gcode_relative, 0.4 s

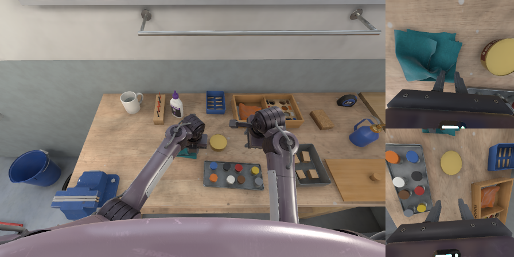R 475 -219 141, 26 -1 -97, 96 -5 26, 42. L 481 -4 26, 4 -1 -100, -7 -100 0, 22. Base. Head 0 56. Camera 126 -1 738, 56 0 -83, 0 -100 0

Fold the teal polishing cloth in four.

T2 G91 G1 X0.4 Y0.2 Z-0.3
